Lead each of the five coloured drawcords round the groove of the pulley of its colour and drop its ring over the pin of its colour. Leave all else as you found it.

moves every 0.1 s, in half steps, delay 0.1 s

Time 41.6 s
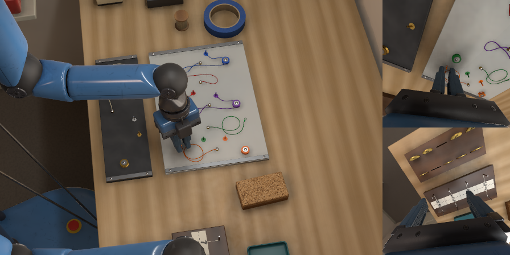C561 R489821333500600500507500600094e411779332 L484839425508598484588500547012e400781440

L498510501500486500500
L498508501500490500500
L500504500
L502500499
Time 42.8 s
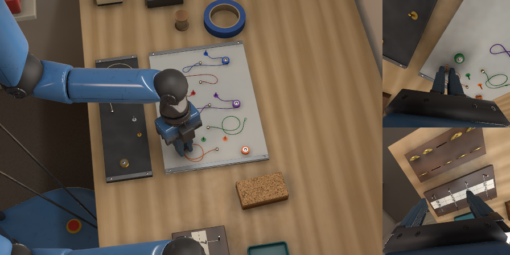C561 R489821333500600500507500600094e411779332 L485840423509598485584500555013e400781439

L500502497500500500487
hold
hold
L500502500
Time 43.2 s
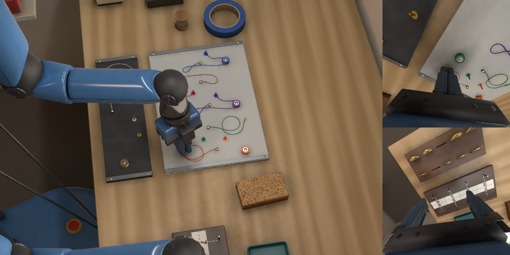C561 R489821333500600500507500600094e411779332 L485840423509598485584500555002e400781439

hold
L500496500
L500490500
L500484500
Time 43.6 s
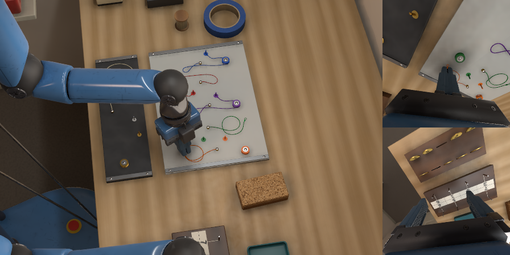C561 R489821333500600500507500600094e411779332 L485840423509598485584500555001e400781439

L500482500
L500486500
L500492500
L501494502
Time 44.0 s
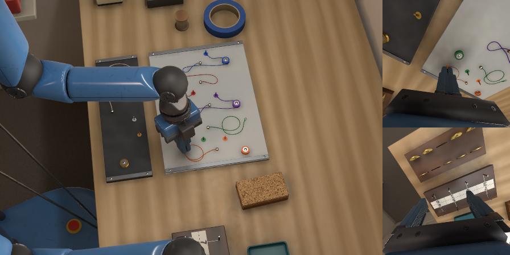C561 R489821333500600500507500600094e411779332 L485837423509598485584500555001e400781439

hold
L500500500
hold
L500498500
L504484499500498500500
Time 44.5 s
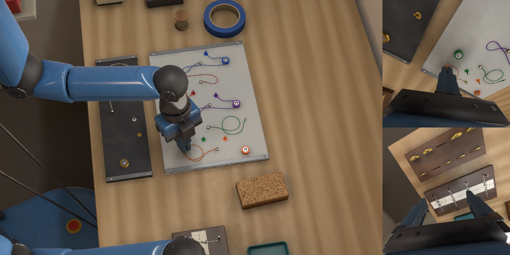C561 R489821333500600500507500600094e411779332 L485836423509598485584500555001e400781439

L516468498500496500500
L535452497500494500500
L553446495500494500500
L569462491500492500500
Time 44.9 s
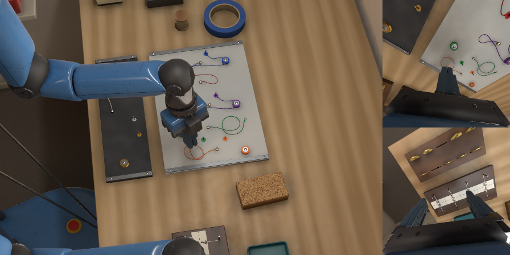C561 R489821333500600500507500600094e411779332 L491828423510598485582500558001e404781439

L577488488501490502500
L582518481500490500500
L585540475500490500500
L580552471500490500500
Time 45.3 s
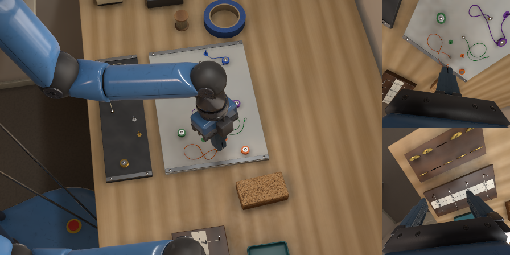C561 R489821333500600500507500600094e411779332 L508828419511599486577501564001e421778437

L574554473500492497500
L564540487500492497500
L554520504499490498500
L544508525499490498500
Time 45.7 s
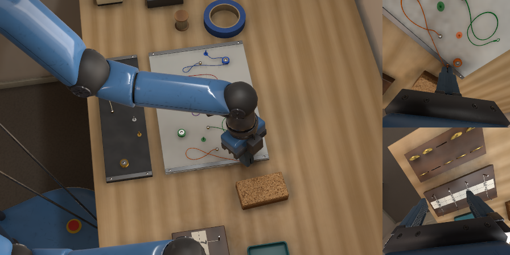C561 R489821333500600500507500600094e411779332 L524838415511599487573500569001e437771434

L535502539502490499500
L519500548502490499500
L502500555499490498500
L481500550499490498500
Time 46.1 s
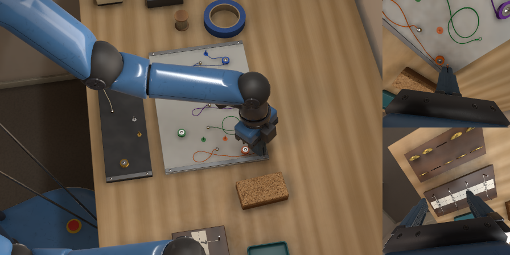C561 R489821333500600500507500600094e411779332 L530839423513599488567500574001e444767436

L465496541500492500500
L452490526501492502500
L451484510502492499500
L455484495502492499500
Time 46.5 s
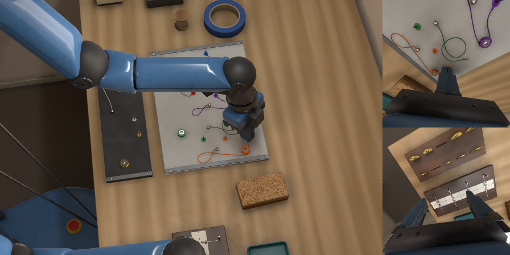C561 R489821333500600500507500600094e411779332 L522837431514598489562500578001e436772439

L461486486
L471494486
L483500490
L491502494
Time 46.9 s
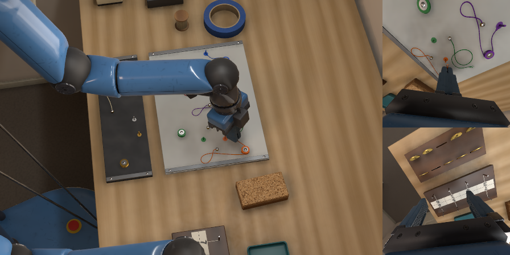C561 R489821333500600500507500600094e411779332 L514835429514598490560499580001e426776439

L495502496
L496502498498500501500
hold
L500502500
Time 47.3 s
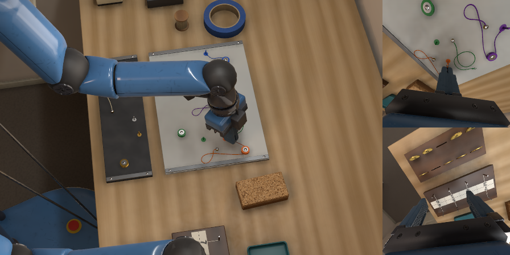C561 R489821333500600500507500600094e411779332 L513836428514598489560500580001e425776438

hold
hold
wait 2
L500500503
L500502503
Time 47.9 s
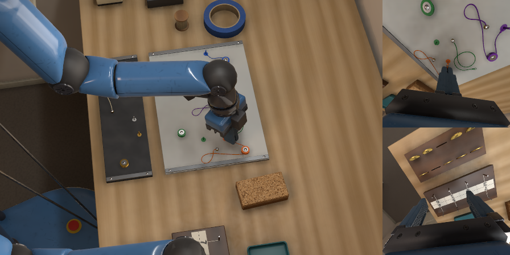C561 R489821333500600500507500600094e411779332 L513836428514598489560500580001e425776438

L500506500
L500506500500502500500
L499508498500518500500
L497510495500538500500
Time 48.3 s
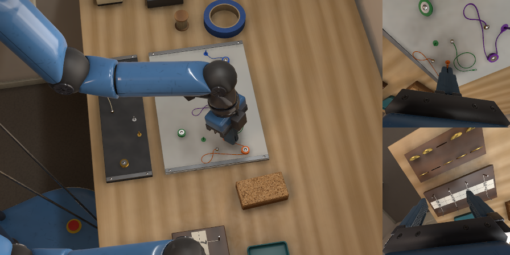C561 R489821333500600500507500600094e411779332 L513837428513598489562500578001e425776438

L494510495500548500500
L492506496500548500500
L495504496500536500500
L496502498500522500500
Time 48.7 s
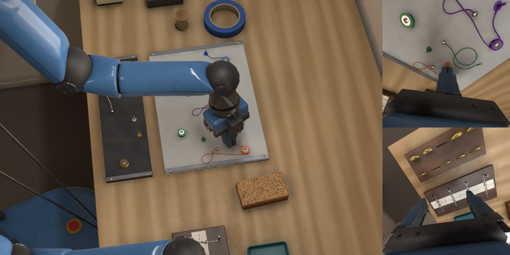C561 R489821333500600500507500600094e411779332 L512839427509598485585500553001e427776439

L497502500500510500500
hold
hold
L500498500
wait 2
